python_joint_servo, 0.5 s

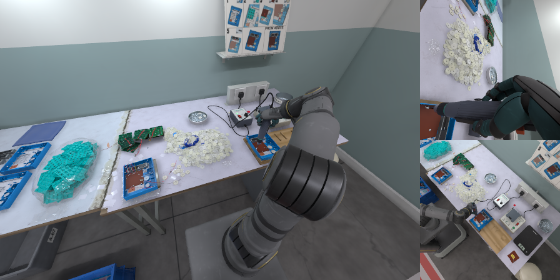R joints 76 0 25 99 46 70 -122, 401 -233 195, 35 -28 -89, 64 77 2, 30, tips 13 15 105, 21 58 106, 5 58 105. Torso joints 339. Base. Head -17 45. Camera 17 134 573, 68 -21 -71, -29 -96 0
arm.servo_j([1.329, -0.005, 0.432, 1.731, 0.796, 1.227, -2.131])
arm.gripper.move(0.030)
arm.move_thumb(0.013, 0.015, 0.105)
arm.move_index(0.021, 0.058, 0.106)
arm.move_middle(0.005, 0.058, 0.105)
torso.move(0.339)
base.move(0.000, 0.000, 0.000)
head.move(-0.298, 0.787)

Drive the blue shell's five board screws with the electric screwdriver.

arm.servo_j([1.329, -0.006, 0.432, 1.730, 0.796, 1.229, -2.130])
arm.gripper.move(0.016)
arm.move_thumb(0.014, 0.035, 0.101)
arm.move_index(0.019, 0.047, 0.103)
arm.move_middle(0.005, 0.049, 0.102)
